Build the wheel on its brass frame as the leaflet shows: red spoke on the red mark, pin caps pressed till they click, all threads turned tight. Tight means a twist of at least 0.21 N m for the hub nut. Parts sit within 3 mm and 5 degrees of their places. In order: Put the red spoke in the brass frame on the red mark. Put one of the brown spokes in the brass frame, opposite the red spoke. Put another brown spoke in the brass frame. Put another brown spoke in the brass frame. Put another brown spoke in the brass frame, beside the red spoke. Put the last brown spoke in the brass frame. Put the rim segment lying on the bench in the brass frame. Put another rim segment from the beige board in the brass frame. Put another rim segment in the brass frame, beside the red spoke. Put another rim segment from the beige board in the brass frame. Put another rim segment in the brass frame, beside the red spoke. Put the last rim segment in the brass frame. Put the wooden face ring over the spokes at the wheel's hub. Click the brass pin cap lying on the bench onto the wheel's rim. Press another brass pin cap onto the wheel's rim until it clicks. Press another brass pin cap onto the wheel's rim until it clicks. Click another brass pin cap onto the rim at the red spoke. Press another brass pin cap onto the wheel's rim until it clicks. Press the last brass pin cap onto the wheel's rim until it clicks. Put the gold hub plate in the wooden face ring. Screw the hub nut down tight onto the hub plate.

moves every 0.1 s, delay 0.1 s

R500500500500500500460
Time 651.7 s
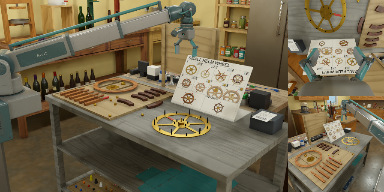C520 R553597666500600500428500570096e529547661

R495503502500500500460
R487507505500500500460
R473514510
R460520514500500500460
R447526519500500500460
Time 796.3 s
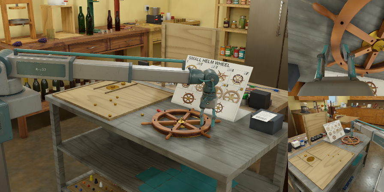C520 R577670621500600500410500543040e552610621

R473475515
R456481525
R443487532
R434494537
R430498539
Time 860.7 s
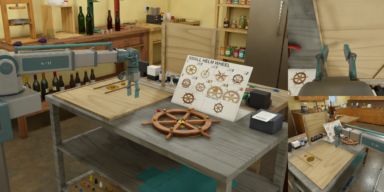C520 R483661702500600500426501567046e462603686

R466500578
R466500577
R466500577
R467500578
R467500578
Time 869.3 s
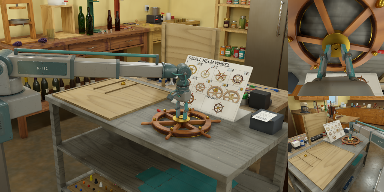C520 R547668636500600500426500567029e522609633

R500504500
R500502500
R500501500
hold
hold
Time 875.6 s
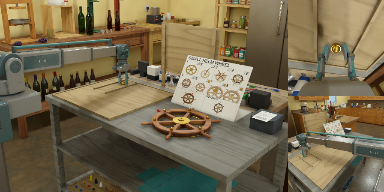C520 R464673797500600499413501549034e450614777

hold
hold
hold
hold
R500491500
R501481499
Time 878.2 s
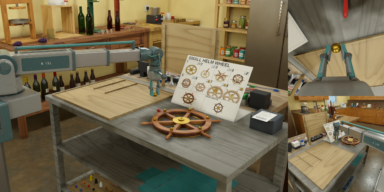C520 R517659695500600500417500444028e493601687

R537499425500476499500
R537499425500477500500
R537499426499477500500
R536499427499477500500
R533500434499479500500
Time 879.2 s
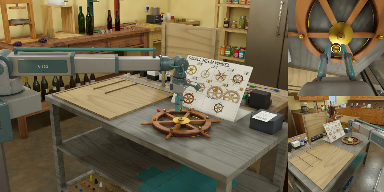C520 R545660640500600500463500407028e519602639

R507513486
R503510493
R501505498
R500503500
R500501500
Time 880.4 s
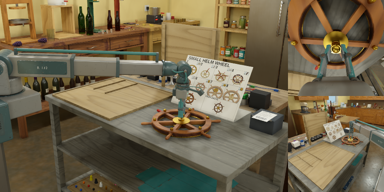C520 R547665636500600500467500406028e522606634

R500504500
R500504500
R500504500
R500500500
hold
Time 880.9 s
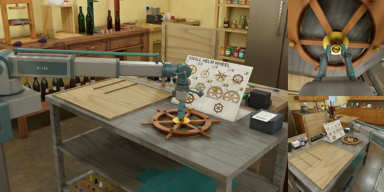C520 R547666636500600500467500406028e522608634

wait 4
R500500500500501500500
R500500500500510500500
R500500500500523500500
R500500500500540500500
R500500500500554500500
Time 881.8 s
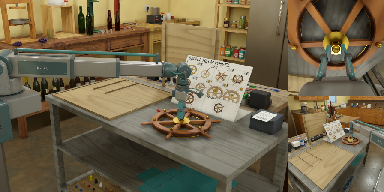C520 R547666636500600500453500412028e522608634

R500500500500562500500
R500500500500565500500
R500500500500566500500
R500500500500567500500
R501500500500567500500
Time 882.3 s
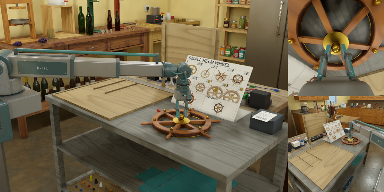C520 R547666636500600500401500484028e522608634

R501500500500567500500
R501500500500567500500
R501500500500566500500
R501500500499566500500
R501500500499567500500
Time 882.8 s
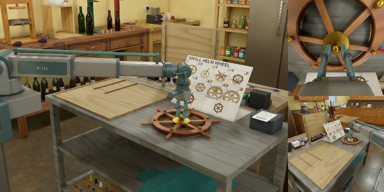C520 R547666636500600500440500580028e522608633

R501500500500567500500
R501500500500567499500
R500500500500566499500
R500500500500566500500
R500500500500567500500
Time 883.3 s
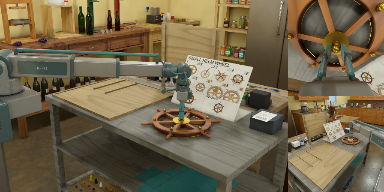C520 R547666636500600500534500594028e522608633

R500500499500567500500
R500500499500567500500
R500500499500567500500
R500500500500567500500
R500500500500566500500
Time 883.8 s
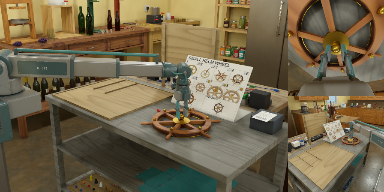C520 R547666636500600500595500532028e522608633

R500500500500566500500
R500500500500566500500
R500500500500567500500
R500500500500565500500
R500500500500556500500
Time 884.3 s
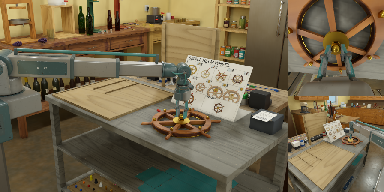C520 R547666636500600500573500431028e522608633

R500500500500543500500
R500500500500527500500
hold
hold
hold
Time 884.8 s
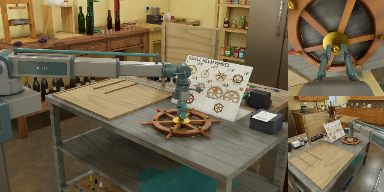C520 R547666636500600500540500408028e522608633

hold
R500500500500489500510
R500500500501476500509
R500500500501458500500
R500500500500445501500
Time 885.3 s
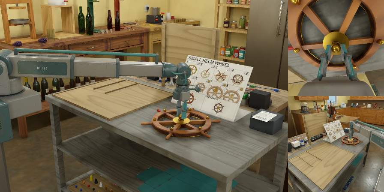C520 R547666636500600501561501420034e522608633

R500500500500437500500
R500500500500434500500
R500500500500432500500
R500500500500432500500
R500500500500432500500
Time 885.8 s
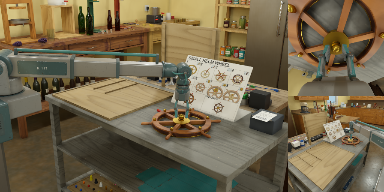C520 R547666636499600500600501505037e522608633

R500500500500432500500
R500500500500432500500
R500500500500432500500
R500500500500432500500
R500500500500432500500
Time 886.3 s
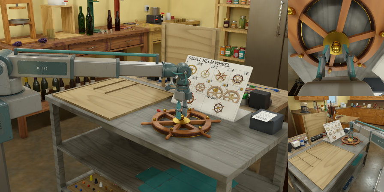C520 R547666636500600500549500587037e522608633

R500500500500433500500
R500500500500433500500
R500500500500432500500
R500500500500432500500
R500500500500432500500
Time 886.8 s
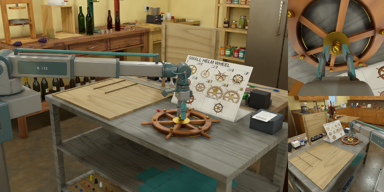C520 R547666636500600500462500592037e522608633

R500500500500432500500
R500500500500432500500
R500500500500432500500
R500500500500433500500
R500500500500433500500
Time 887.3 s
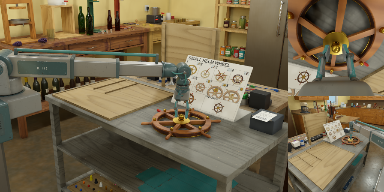C520 R547666636500600500401500516037e522608633

R500500500500432500500
R500500500500432500500
R500500500500432500500
R500500500500434500500
R500500500500443500500
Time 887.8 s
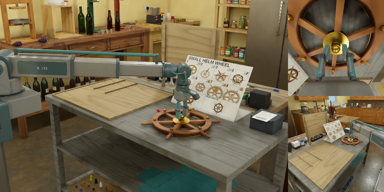C520 R547666636500600500433500426037e522608633

R500500500500458500480
R500500500500485500500
R500500500500511500500
R500500500500537500500
R500500500500554500500
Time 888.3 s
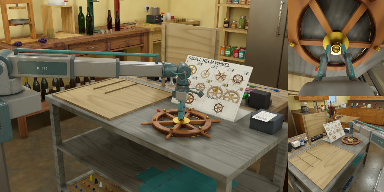C520 R547666636500600500455500411028e522608633

R500500500500563500500
R500500500500567500500
R500500500500568499500
R500501500500568499500
R500501500500568500500
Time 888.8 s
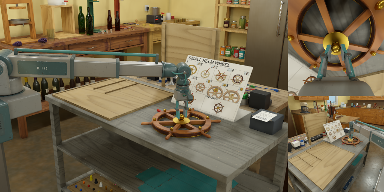C520 R547666636500600500401500487027e522608633

R500501500500568500500
R500501500500568500500
R500501500500568500500
R500501500500568500500
R500501500500568500500
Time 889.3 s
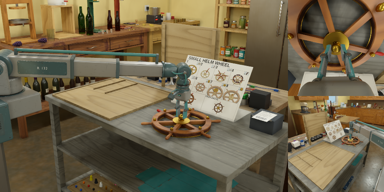C520 R547667636500600500436500577027e522608634

R500501500500568500500
R500501500500568500500
R500501500500568500500
R500501500500568500500
R500501500500568500500
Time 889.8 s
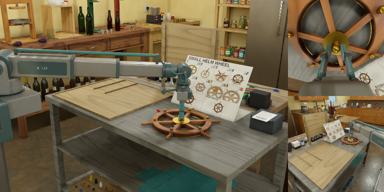C520 R547667636500600500531500595027e522608634

R500501500500568500500
R500501500500568500500
R500501500500568500500
R500501500500568500500
R500501500500568500500
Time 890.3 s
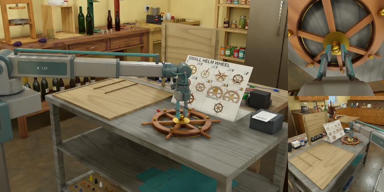C520 R547667636500600500597500524027e522608633

R500501500500568500500
R500501500500568500500
R500501500500568500500
R500501500500566500500
R500501500500557500500
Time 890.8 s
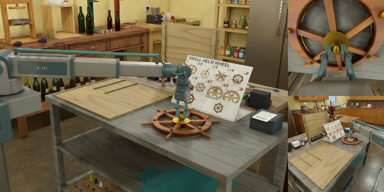C520 R547667636500600500572500431027e522608633

R500501500500544500500
R500501500500527500500
hold
hold
hold
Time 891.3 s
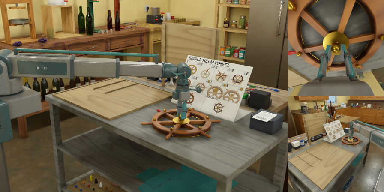C520 R547667636500600500539500408027e522608633

hold
R500501500500488500510
R500501500500475500500
R500501500500458500500
R500500500500444500500
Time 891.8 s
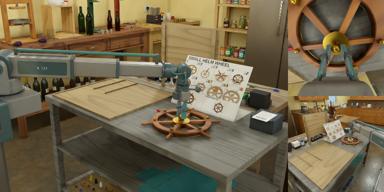C520 R547667636500600500554500416030e522608633

R500499500500436500500
R500499500500433500500
R500500500500433500500
R500500500500432500500
R500500500500432500500
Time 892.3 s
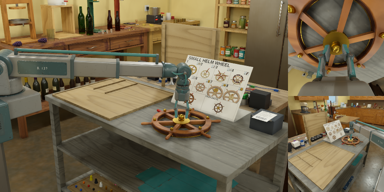C520 R547667636500600500600500504037e522608633

R500500500500432500500
R500500500500432500500
R500500500500432500500
R500500500500432500500
R500500500500432500500
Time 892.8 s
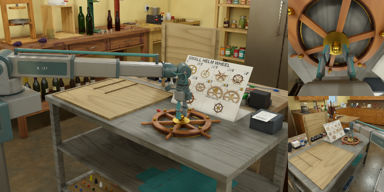C520 R547667636500600500549500587037e522608633

R500500500500432500500
R500500500500432500500
R500500500500432500500
R500500500500432500500
R500500500500432500500
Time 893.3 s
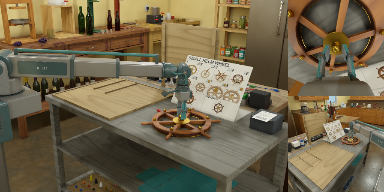C520 R547667636500600500452500588037e522608633

R500500500500432499500
R500500500500432499500
R500500500500432500500
R500500500500432500500
R500501500500433500500
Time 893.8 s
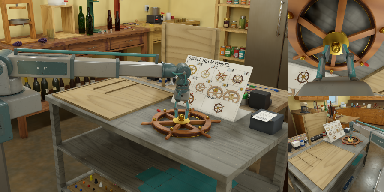C520 R547667636500600500401500516037e522608633

R500500500500433500500
R500500500500432500500
R500500500500432500500
R500500500500434500500
R500500500500443500500
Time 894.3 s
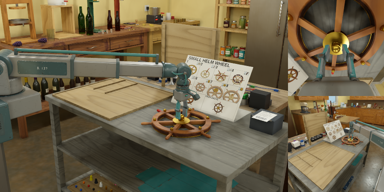C520 R547667636500600500441500419037e522608633

R500500500500458500480
R500500500500484500500
R500500500500511500500
R500500500500537500500
R500500500500554499500
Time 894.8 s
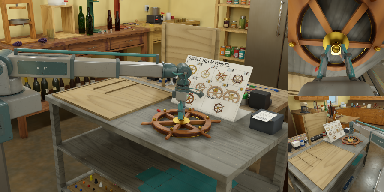C520 R547667636500600500461500408028e522608633

R500500500500563499500
R500500500500567500500
R500500500500568500500
R500500500500568500500
R500500500500568500500
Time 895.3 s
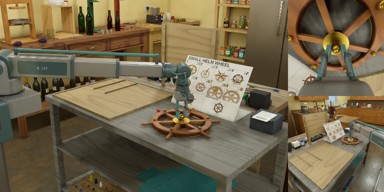C520 R547667636500600500401500487027e522608633

R500500500500568500500
R500500500500568500500
R500500500500568500500
R500500500500568500500
R500500500500568500500
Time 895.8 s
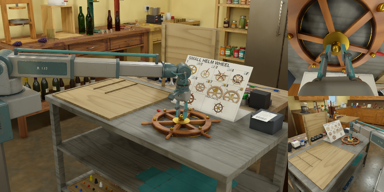C520 R547667636500600500428500570027e522608634

R500500500500568500500
R500500500500568500500
R500500500500568500500
R500500500500568500500
R500500500500568500500
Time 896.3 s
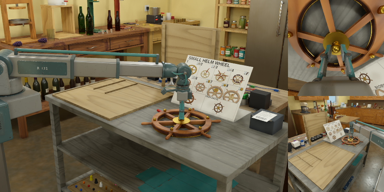C520 R547667636500600500521500598027e522608634

R500501500500568500500
R500501500500568500500
R500501500500568500500
R500501500500568500500
R500501500500568500500
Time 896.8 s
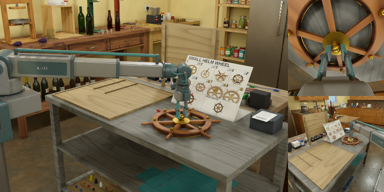C520 R547667636500600500594500534027e522608633

R500501500500568500500
R500501500500568500500
R500501500500568500500
R500501500500566500500
R500501500500557500500
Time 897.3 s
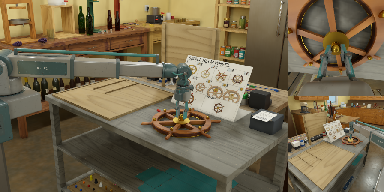C520 R547667636500600500579500439027e522609633

R500501500500544500500
R500500500500527500500
hold
hold
hold
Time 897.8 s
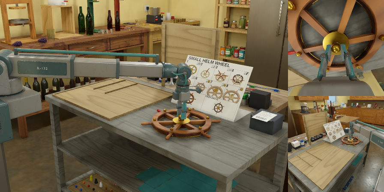C520 R547667636500600500540500408027e522609633

hold
R500500500500489500510
R500500500500476500500
R500500500500458500500
R500500500500445500500
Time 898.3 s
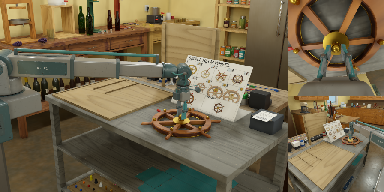C520 R547667636500600500554500416033e522609633

R500500500500437500500
R500500500500433500500
R500500500500432500500
R500500500500432500500
R500500500500432500500
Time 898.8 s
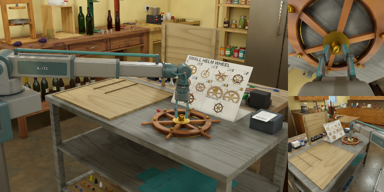C520 R547667636500600500600500505037e522609633

R500500500500432500500
R500500500500432500500
R500500500500433500500
R500500500500433500500
R500500500500432500500
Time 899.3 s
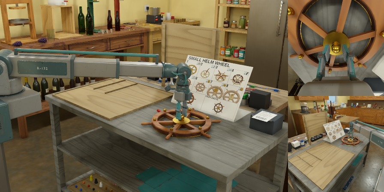C520 R547667636500600500558500581037e522609633

R500500500500432500500
R500500500500432500500
R500500500500432500500
R500500500500432500500
R500501500500432500500
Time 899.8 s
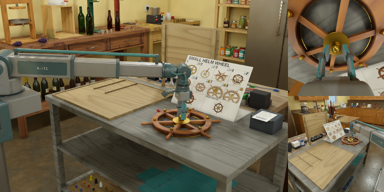C520 R547667636500600500462500592037e522609633

R500501500500433500500
R500500500500433500500
R500500500500432500500
R500500500500432500500
R500500500500432500500
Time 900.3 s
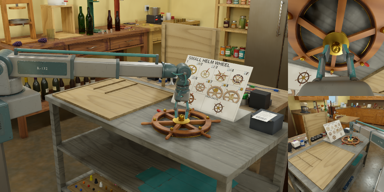C520 R547667636500600500401500517037e522609633

R500500500500432500500
R500500500500432500500
R500500500500432500500
R500500500500434500500
R500500500500444500500
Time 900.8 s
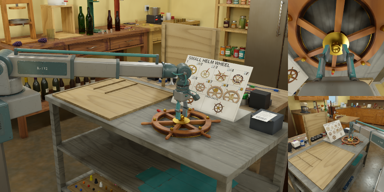C520 R547667636500600500433500426037e522609633

R500500500500458500480
R500500500500484500500
R500500500500511500500
R500500500500537500500
R500500500500554500500
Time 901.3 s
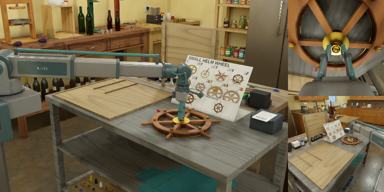C520 R547667636500600500455500411028e522609633

R500500500500563500500
R500500500500567500500
R500500500500568500500
R500500500500568500500
R500500500500568500500
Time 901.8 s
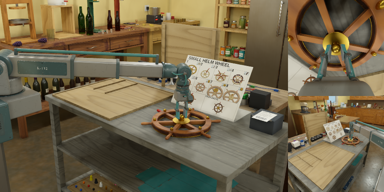C520 R547667636500600500401500487027e522609633

R500500500500568500500
R500500500500568500500
R500500500500568500500
R500500500500568500500
R500500500500568500500
